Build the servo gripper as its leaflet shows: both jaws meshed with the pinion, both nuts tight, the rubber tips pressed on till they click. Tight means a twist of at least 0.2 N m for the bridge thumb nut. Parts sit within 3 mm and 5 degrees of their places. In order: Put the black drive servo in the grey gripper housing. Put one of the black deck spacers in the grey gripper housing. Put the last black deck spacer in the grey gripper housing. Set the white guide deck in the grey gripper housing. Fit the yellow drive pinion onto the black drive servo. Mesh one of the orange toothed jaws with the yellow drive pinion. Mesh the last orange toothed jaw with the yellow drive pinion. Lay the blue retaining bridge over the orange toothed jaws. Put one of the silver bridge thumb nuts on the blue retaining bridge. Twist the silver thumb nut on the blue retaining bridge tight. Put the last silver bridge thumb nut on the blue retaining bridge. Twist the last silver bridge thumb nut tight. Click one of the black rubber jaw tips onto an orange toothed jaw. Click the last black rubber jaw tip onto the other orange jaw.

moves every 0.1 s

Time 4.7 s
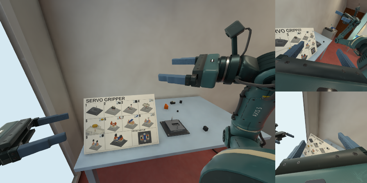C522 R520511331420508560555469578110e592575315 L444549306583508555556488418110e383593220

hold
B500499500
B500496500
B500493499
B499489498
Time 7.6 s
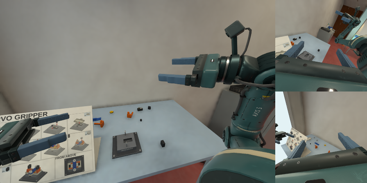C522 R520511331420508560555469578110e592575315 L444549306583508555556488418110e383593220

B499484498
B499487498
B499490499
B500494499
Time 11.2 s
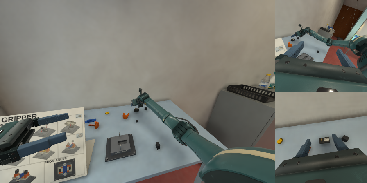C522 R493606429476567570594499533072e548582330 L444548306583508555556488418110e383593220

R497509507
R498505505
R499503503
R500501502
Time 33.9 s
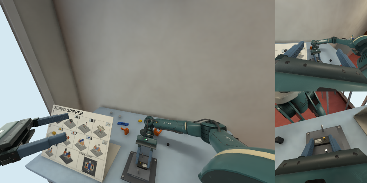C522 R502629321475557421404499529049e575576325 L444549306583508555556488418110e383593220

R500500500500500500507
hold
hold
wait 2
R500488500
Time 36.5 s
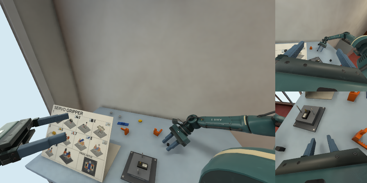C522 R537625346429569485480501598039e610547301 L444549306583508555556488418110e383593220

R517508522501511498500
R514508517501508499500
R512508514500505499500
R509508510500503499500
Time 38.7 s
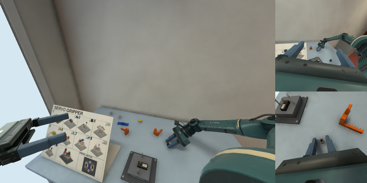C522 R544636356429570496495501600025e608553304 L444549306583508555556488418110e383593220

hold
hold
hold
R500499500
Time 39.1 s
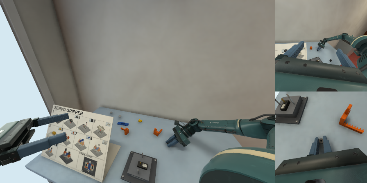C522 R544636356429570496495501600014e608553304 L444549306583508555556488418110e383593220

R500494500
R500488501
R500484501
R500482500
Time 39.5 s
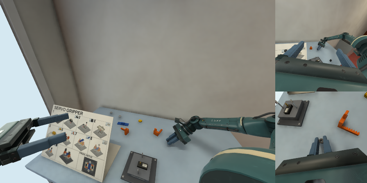C522 R544631357429570496495501600014e609551303 L444549306583508555556488418110e383593220

R500488499
hold
hold
hold
R489495491500497500500
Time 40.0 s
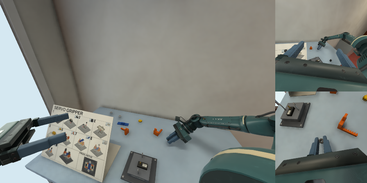C522 R544629356429570496495501600014e610549302 L444549306583508555556488418110e383593220

R476489480500494500500
R468486472501489500500
R464485468500485501500
R462486466499483501500
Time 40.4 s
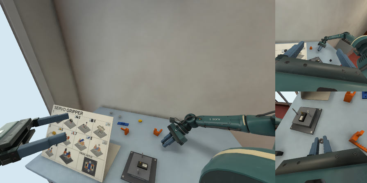C522 R531623345430570485479501598014e610548302 L444549306583508555556488418110e383593220

R462487466500482500500
R463487466500482500500
R464487467500482500500e488512516
R465488468500482500500e485513518
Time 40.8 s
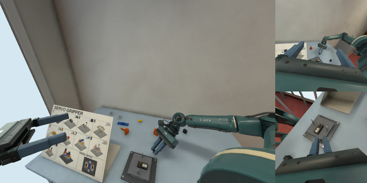C522 R515618330437570466453501588014e606554307 L444549306583508555556488418110e383593220

R466488470500483500500e483517518
R471492472499486500500
R475494476499489500500
R479497482500492501500
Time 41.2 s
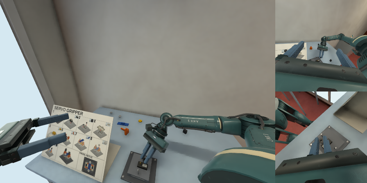C522 R501614318446570453435501576014e598561314 L444549306583508555556488418110e383593220

R483501486500495501500
R489505490500497500500
R493508494
R497508497
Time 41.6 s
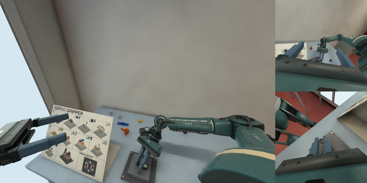C522 R496616313449570450431501572014e594564317 L444549306583508555556488418110e383593220

R499506499
hold
hold
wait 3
R500503501
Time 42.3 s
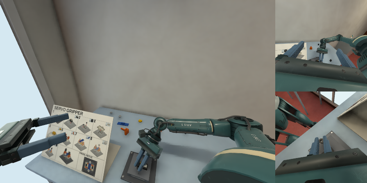C522 R496617313449570450431501572014e594565317 L444549306583508555556488418110e383593220

R500505501
R500506500
R501506500
R500506500
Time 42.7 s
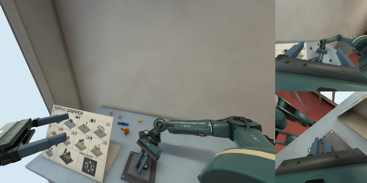C522 R496620313449570450431501572014e594566317 L444549306583508555556488418110e383593220

R500506500
R500504500
hold
hold
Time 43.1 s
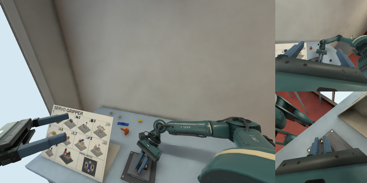C522 R496621313449570450431501572014e594567317 L444549306583508555556488418110e383593220

R500505501
R500510500
R500513500
R500513500
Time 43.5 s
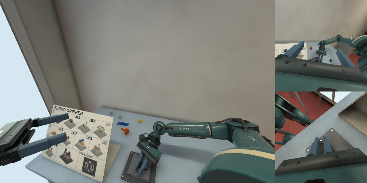C522 R496625313449570450431501572014e593568317 L444549306583508555556488418110e383593220

R500512500
R500511500
hold
R500502500
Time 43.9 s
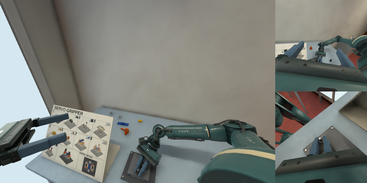C522 R496629313449570450431501572014e592570317 L444549306583508555556488418110e383593220

hold
hold
hold
R500501500500500500510
R500501500500500500507
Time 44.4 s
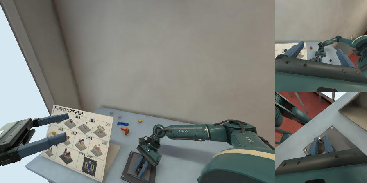C522 R496629313449570450431501573024e592570317 L444549306583508555556488418110e383593220

hold
hold
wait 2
R504488503
R507476508
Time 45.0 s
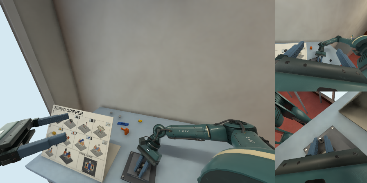C522 R496627313449570450431501572021e593569317 L444549306583508555556488418110e383593220

R508470514
R506469520500502500503
R502474532500508499500
R498478542500514500504
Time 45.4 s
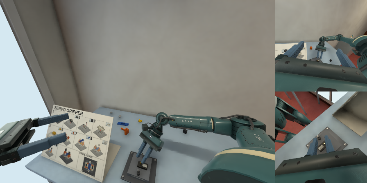C522 R499615323446570454435501576024e595564317 L444549306583508555556488418110e383593220

R496480545500517500500
R496482543500518500503
R496483542500518500500e498493504
R497484542500518500503
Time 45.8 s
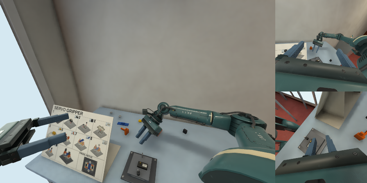C522 R497606342436570469458501591032e594561318 L444549306583508555556488418110e383593220

R497483543500518500500
R497483543500518500500
R497484543501517500500
R497486541501515500503
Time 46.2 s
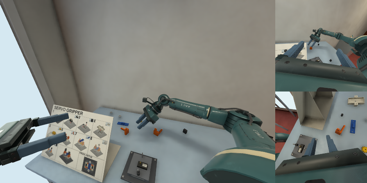C522 R496599361430571487483501599035e592560320 L444548306583508555556488418110e383593220

R498490534500511500500
R499495524500506500500
R500498513501503500500
hold
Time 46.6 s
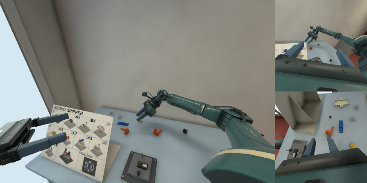C522 R495596373429571495494501600038e588560323 L444548306583508555556488418110e383593220

R500500500
hold
hold
R500500500 B503504500
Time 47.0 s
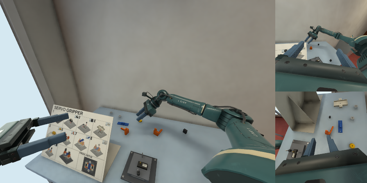C522 R495596373429571496495501600038e588560323 L444548306583508555556488418110e383593220

B509509500
B515515500
B521520500
B526525499
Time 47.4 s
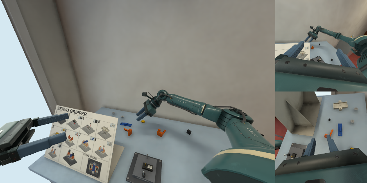C522 R495596373429571496495501600038e588560323 L444548306583508555556488418110e383593220

B530529499
B533532500
B535534500
B535535500
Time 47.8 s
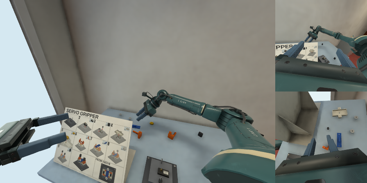C522 R495596373429571496495501600038e588560323 L444548306583508555556488418110e383593220

B535534500
B533532500
B530529499
B526526499
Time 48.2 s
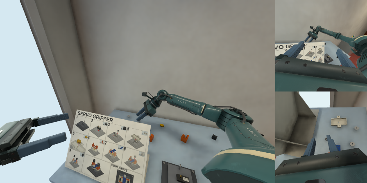C522 R495596373429571496495501600038e588560323 L444549306583508555556488418110e383593220

B522521500
B516516500
B510510500
B504504500
